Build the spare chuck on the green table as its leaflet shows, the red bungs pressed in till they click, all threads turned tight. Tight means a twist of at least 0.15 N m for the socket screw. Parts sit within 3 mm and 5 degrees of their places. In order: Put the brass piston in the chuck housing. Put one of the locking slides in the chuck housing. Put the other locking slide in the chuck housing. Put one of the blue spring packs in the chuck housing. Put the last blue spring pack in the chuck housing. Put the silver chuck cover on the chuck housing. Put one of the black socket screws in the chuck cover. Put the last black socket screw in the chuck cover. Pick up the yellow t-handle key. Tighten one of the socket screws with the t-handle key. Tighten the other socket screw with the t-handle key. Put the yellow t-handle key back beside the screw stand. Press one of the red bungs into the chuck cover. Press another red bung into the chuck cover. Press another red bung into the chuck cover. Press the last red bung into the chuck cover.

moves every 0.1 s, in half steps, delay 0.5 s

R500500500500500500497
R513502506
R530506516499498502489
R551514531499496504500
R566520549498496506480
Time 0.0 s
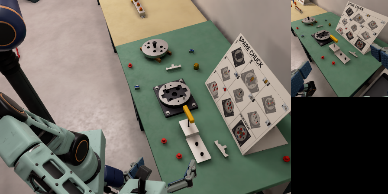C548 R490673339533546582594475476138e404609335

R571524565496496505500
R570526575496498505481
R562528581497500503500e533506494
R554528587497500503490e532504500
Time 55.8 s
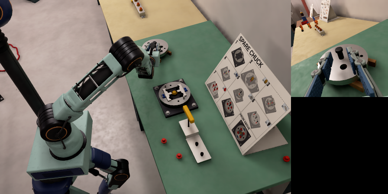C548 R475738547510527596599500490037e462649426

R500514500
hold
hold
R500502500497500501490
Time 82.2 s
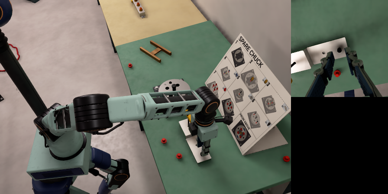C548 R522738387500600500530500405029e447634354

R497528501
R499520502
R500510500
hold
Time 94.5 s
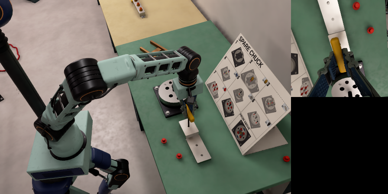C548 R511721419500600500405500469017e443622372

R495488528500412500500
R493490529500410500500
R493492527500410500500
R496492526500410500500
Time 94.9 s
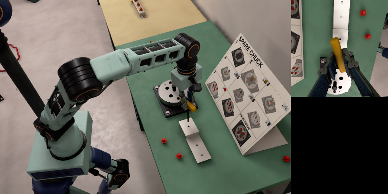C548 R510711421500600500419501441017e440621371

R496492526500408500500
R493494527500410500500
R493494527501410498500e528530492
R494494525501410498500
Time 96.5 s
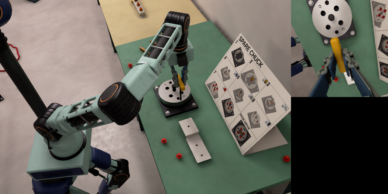C548 R505704445500600500594500533017e461643368

R497522510500460500500e514528502
R499516502500482500500
hold
hold
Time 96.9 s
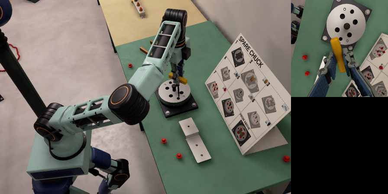C548 R504706452500600500552500586017e466649372

R500500500500500500500
hold
R500504500
R502508501
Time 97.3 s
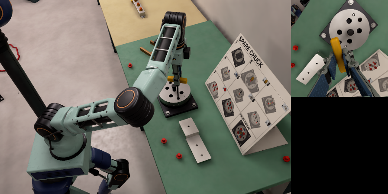C548 R503710454500600500528500596017e469654373

R502510501
R500508500
R500508500
R500508500
R500508500
R500500500
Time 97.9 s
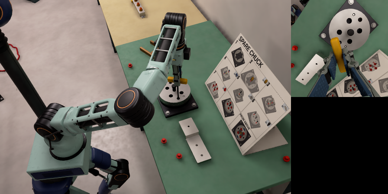C548 R503711454500600500528500596017e469655373

hold
hold
hold
hold
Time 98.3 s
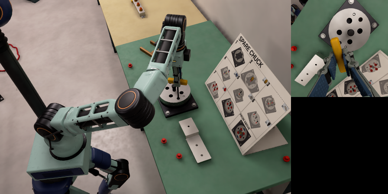C548 R503712454500600500528500596017e470655373

hold
R500500500500542500500
R498500499499586502500
R498500499500600500500
R498500499500600500500e485474499
R498500499500600500500
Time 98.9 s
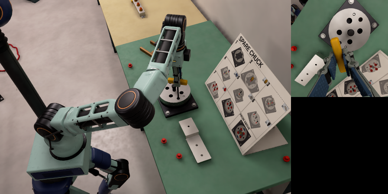C548 R504712454500600500528500596017e470655373

R499500502500600500500
R497500501500602500500
R499500502500600500500
R499500502501602498500e480470508
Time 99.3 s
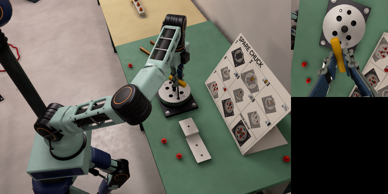C548 R503713454500600500572500569017e467650373

R499500502501602498500
R499500502500600500500
R501500503502602501500
R501500504501602498500
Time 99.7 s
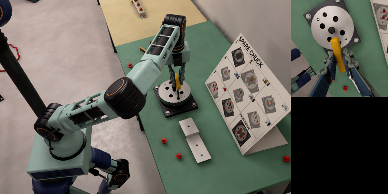C548 R503713454500600500600500500017e464644374

R501500504501600498500
R501500504501600498500
R501500503503602499500e480476517
R501500503501602498500
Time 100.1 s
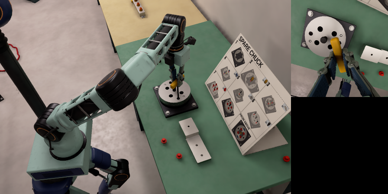C548 R502713454500600500578500437017e459637377

R503500503500602500500
R504500501502600501500
R502500501503600499500
R502500501501602498500
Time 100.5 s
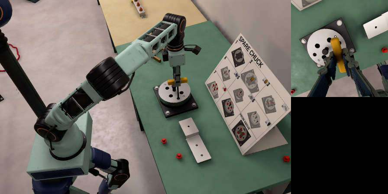C548 R502713454500600500502500400017e454630382

R503500503500602500500
R504500501500600500500
R502500501501594498500
R502500501501556498500
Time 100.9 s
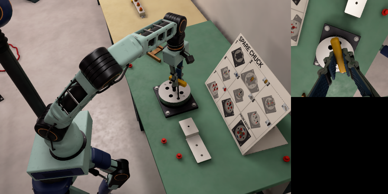C548 R503713454499600500431500428017e450625386

R502500501501520498500
hold
hold
R502494501501488498500
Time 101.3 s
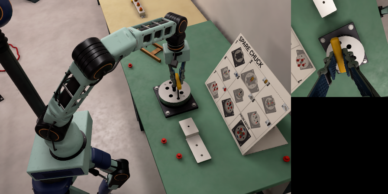C548 R503713455500600500400500497017e445621392

R502490501501480498500
R502490501501486498500
R500494500500488500500e506502489
R497498501500454500500
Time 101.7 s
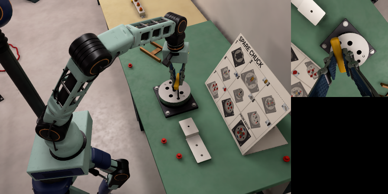C548 R503713455500600499403500523017e443620394

R498500499500416500500
R496500499500400500500
R498500499500396500500
R498500499498394499500
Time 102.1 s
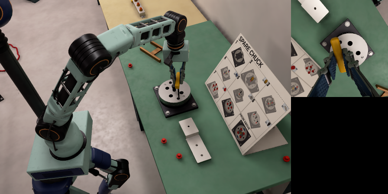C548 R503711455501600500401501514017e443620393

R498500499498394499500
R498500499500394500500e526528473
R499500497500396500500
R499500497501396498500
